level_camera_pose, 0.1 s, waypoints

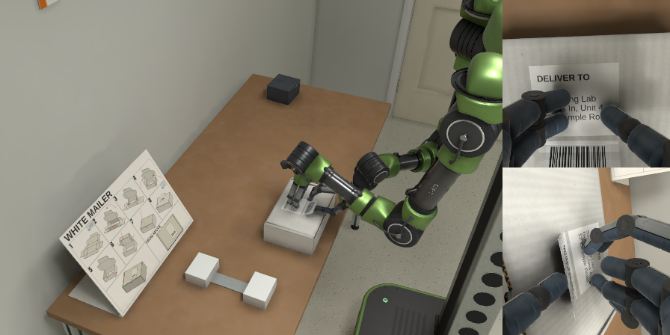R 207 1167 1246, -83 50 26, -44 -86 26, 27, tips 0 -24 145, 12 20 146, -12 20 146. L 152 1186 1279, -16 99 2, 51 6 86, 25, tips 0 20 145, 12 -21 146, -12 -22 147. Base. Camera 2063, 0 63 77, 100 0 0
R552792561417550526456414526027t500500500i500500500m500500500 L538796570484599502551506586025t500500500i500500500m500500500 B500500500

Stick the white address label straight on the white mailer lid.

R552792561418550526456414526025t500502499 L538799570483599501550508586033t500509502
